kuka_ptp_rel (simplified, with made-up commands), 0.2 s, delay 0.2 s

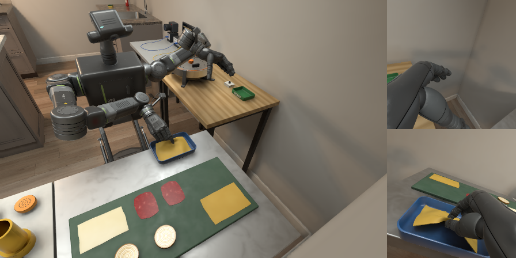R joints 105 0 -101 120 -152 98 -50, 433 136 41, 41 34 -84, 91 -9 41, 0, tips 17 50 123, 17 64 126, 6 45 63, -10 43 56, -22 42 51. L joints 50 110 5 138 74 -94 130, 373 413 280, 74 -7 -67, -19 -98 -11, 96, tips 15 12 123, 21 -106 124, 4 -106 125, -13 -107 122, -28 -104 102. Torso joints 182. Base. Camera 1002 -112 643, -64 41 -65, 49 87 6

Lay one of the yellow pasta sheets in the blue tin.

R: PTP_REL {A1 -0.08, A2 -0.16, A3 -0.01, A4 -0.03, A5 -0.03, A6 0.13, A7 0.06}
R: GRIP(0.5)
L: PTP_REL {A1 0.08, A2 -0.03, A3 -0.09, A4 0.02, A5 -0.03, A6 -0.02, A7 -0.01}
